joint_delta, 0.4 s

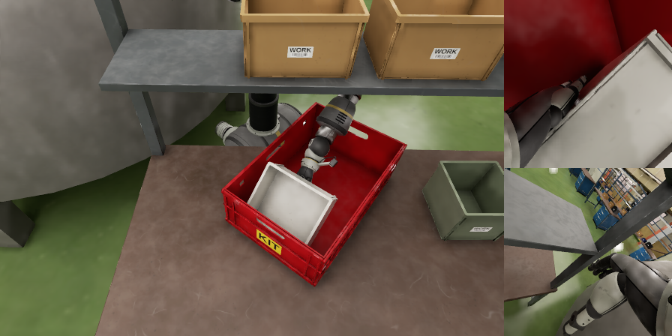R joints 124 16 -75 98 -91 105 -99, 430 45 608, 0 0 -100, 100 0 0, 81, tips 13 -10 103, 18 89 104, 3 90 105, -11 90 102, -24 88 86. L joints 9 75 -43 72 -65 -13 -35, 511 636 141, 96 19 19, -17 -15 98, 25, tips 48 -87 62, 22 -120 81, 4 -129 86, -15 -121 83, -34 -103 71. Torso joints 359. Camera 1020 983 1020, -43 -47 -77, -73 68 -1

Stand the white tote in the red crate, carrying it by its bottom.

L451572461568581480483499t500500500i500500500m500499498r500500500l500500500
